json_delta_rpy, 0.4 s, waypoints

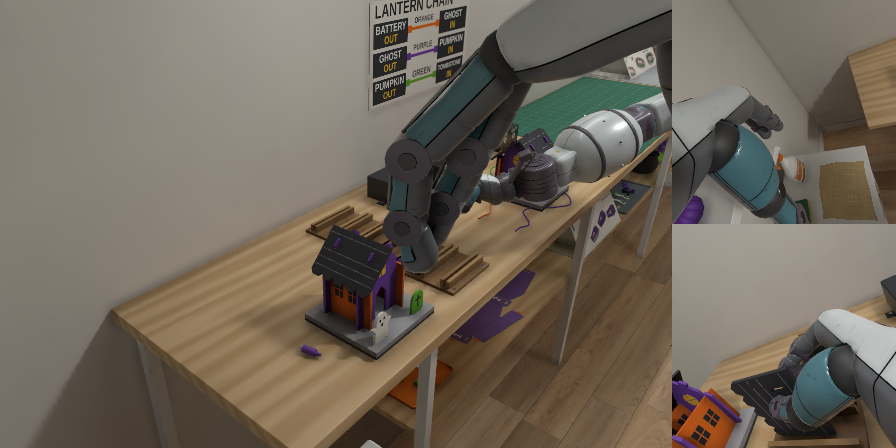R 712 -268 108, 44 80 -42, 89 -46 7, 15, tips 22 39 153, 30 74 154, 6 74 155. L 503 545 525, 0 0 -100, -100 0 0, 119, tips 21 14 152, 30 -130 154, 6 -130 154. Base. Camera 528 810 667, 31 -83 -47, -94 -34 -2

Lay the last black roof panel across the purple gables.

{"right": {"position": {"x": 1.7, "y": 1.3, "z": 5.6}, "rotation": {"roll": -8.3, "pitch": 3.6, "yaw": -0.2}, "thumb": {"thumb_x": 0.0, "thumb_y": 2.0, "thumb_z": 0.0}, "index": {"index_x": 0.0, "index_y": 0.5, "index_z": 0.0}, "middle": {"middle_x": 0.0, "middle_y": 1.3, "middle_z": 0.1}}}
